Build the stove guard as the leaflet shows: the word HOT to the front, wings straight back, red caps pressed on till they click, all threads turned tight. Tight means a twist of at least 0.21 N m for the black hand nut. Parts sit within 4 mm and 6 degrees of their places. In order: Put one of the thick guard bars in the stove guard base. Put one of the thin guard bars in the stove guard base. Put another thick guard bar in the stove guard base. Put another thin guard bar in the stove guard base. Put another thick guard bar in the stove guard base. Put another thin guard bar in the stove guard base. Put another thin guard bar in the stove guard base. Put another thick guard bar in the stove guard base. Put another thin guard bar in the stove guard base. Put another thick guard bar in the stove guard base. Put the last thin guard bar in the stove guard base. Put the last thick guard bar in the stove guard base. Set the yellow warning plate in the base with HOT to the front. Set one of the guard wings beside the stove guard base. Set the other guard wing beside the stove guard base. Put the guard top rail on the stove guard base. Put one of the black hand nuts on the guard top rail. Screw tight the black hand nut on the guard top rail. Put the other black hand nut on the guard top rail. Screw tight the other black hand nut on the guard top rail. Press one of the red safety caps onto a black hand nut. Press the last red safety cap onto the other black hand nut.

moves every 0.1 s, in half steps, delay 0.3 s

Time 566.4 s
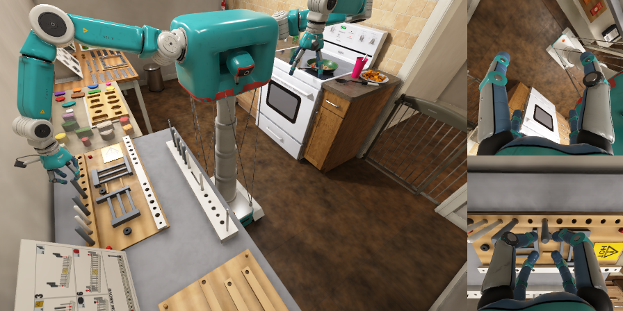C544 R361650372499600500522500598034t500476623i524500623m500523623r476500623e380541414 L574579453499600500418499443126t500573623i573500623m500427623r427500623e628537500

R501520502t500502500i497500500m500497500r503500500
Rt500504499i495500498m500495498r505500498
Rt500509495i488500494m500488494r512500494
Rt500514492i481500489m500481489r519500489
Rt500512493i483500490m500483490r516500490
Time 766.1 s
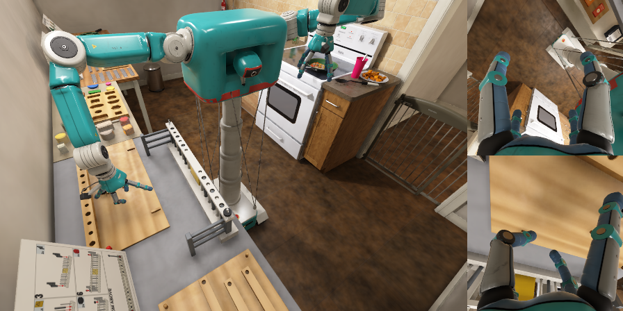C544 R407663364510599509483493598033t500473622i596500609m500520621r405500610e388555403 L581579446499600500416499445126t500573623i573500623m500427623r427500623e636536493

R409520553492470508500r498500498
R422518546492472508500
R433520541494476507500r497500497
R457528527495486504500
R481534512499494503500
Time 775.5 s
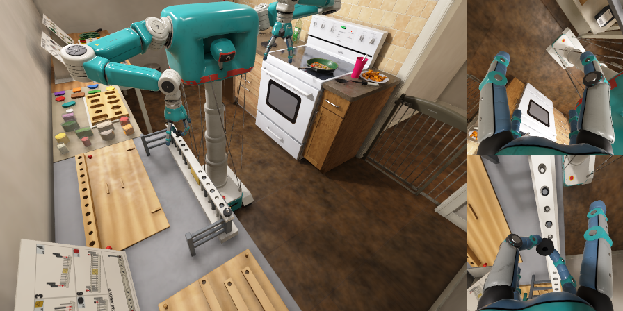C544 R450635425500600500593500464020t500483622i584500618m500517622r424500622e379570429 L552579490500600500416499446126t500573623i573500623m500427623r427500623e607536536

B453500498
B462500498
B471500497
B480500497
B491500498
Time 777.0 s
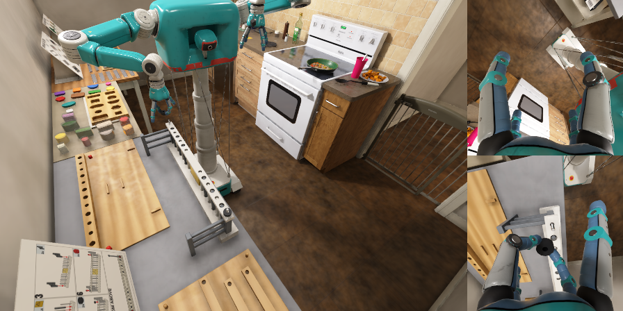C544 R427635459500600500593500462020t500483622i584500618m500517622r424500622e356570465 L530579523499600500415499447126t500573623i573500623m500427623r427500623e586536568

R510518504500496500500
R512522502500496500500
R510518502498496501500
R506510504
hold
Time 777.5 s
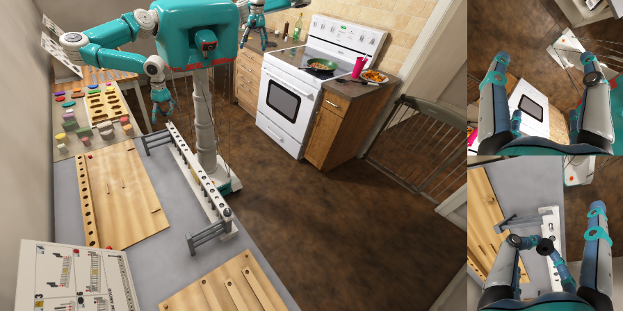C544 R428638459500600500593500464020t500483622i584500618m500517622r424500622e357572464 L530579523499600500415499447126t500573623i573500623m500427623r427500623e586536568

hold
hold
hold
hold
hold
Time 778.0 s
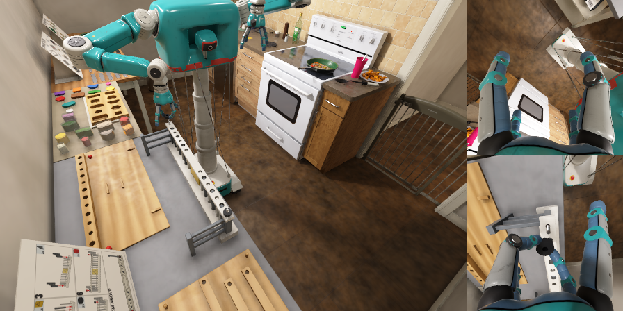C544 R430641459500600499594500465020t500483622i584500618m500517622r424500622e359574463 L530579523499600500415499447126t500573623i573500623m500427623r427500623e586536568

R499498503
R500502504
R501506508
R499506509502500499500
R499504509
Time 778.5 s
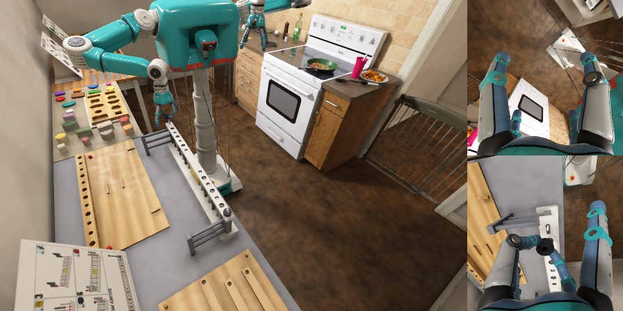C544 R430641459500600499594500465020t500483622i584500618m500517622r424500622e359574463 L530579523499600500415499447126t500573623i573500623m500427623r427500623e586536568

R499504509
R499506509
R499506507
R500506506
R500508504
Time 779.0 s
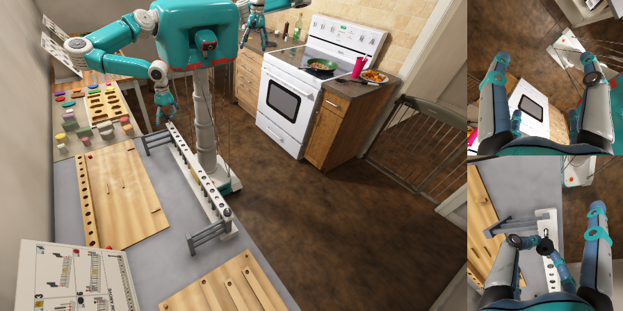C544 R430643461500600500594500465020t500483622i584500618m500517622r424500622e359576464 L530579523499600500415499447126t500573623i573500623m500427623r427500623e586536568

R499508503
R498508501
R498508501
R499508503
R501508502
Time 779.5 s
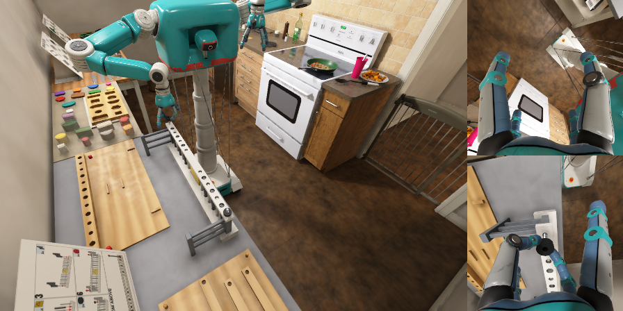C544 R430645462500600500594500465020t500483622i584500618m500517622r424500622e359577464 L530579523499600500415499447126t500573623i573500623m500427623r427500623e586536568

R500508500
R498508501
R499508503
R499508503
R498508501
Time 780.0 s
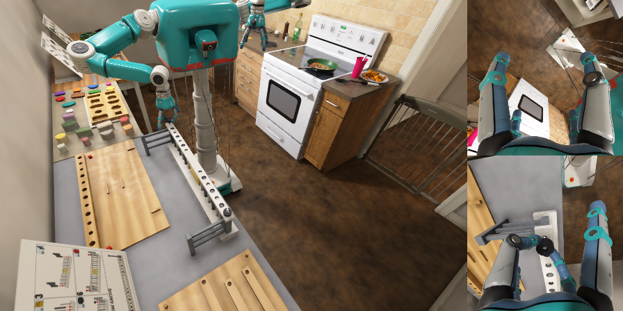C544 R430648462500600500594500465020t500483622i584500618m500517622r424500622e360579464 L530579523499600500415499447126t500573623i573500623m500427623r427500623e586536568

R498506501
R499506503
R499508503
hold
R498498501
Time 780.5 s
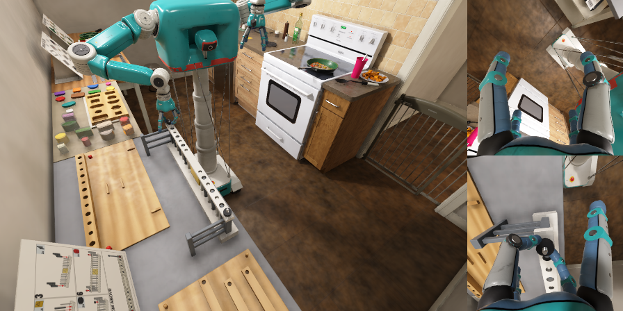C544 R430651462500600500594500465020t500483622i584500618m500517622r424500622e360580464 L530579523499600500415499447126t500573623i573500623m500427623r427500623e586536568

hold
hold
hold
hold
hold
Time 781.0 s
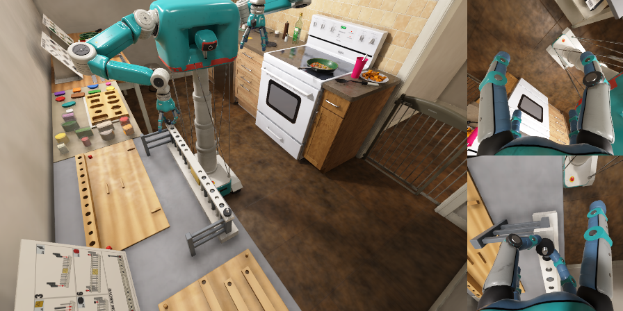C544 R430651462500600500594500465020t500483622i584500618m500517622r424500622e360580464 L530579523499600500415499447126t500573623i573500623m500427623r427500623e586536568

Rt500511496i498500501m500483492
Rt500496503i496500502m500499501r501500500
Rt500471506i493500503m500523506r502500500
Rt500456504i492500504m500547504r502500501
Rt500456499i493500503m500550500r502500501
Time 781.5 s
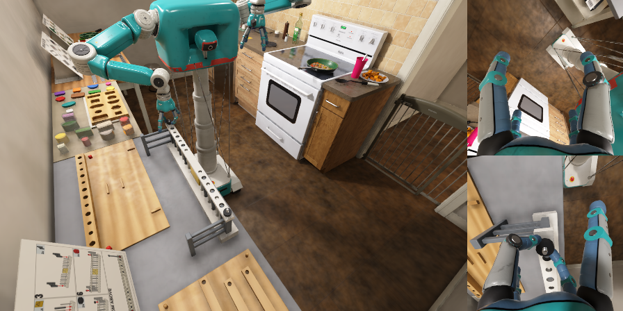C544 R430651462500600500594500465020t500483622i583500619m500517622r424500622e360580464 L530579523499600500415499447126t500573623i573500623m500427623r427500623e586536568

Rt500471495m500536496
R501496502t500485495m500518495
Rt500493497
hold
Rt500510500i492500500m500493499r509500500
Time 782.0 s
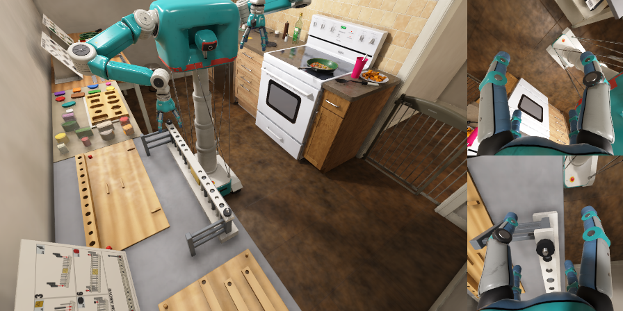C544 R430651462500600500594500465118t500434626i573500623m500565626r427500623e360580464 L530579523499600500415499447126t500573623i573500623m500427623r427500623e586536568

Rt500513500i488500500m500489500r512500500
Ri489500499m500489499r511500499
Rt500507499i490500499m500490499r510500499
Rt500506500i489500500m500489500r511500500
Rt500505500i488500500m500488500r512500500
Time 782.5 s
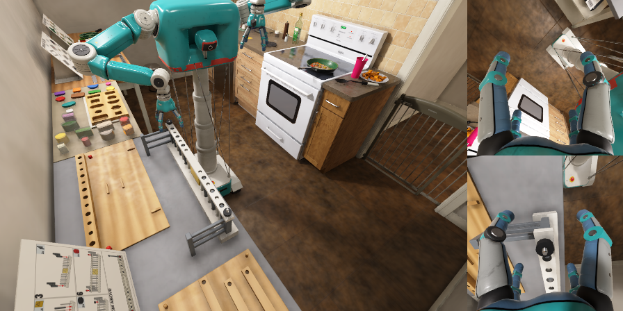C544 R430651462500600500594500465115t500436624i565500624m500565624r435500624e360580464 L530579523499600500415499447126t500573623i573500623m500427623r427500623e586536568

Rt500505500i488500500m500488500r512500500
Rt500506500i488500500m500488500r512500500
Rt500508500i488500500m500488500r512500500
Rt500508500i488500500m500488500r512500500
Rt500509500i488500500m500488500r512500500
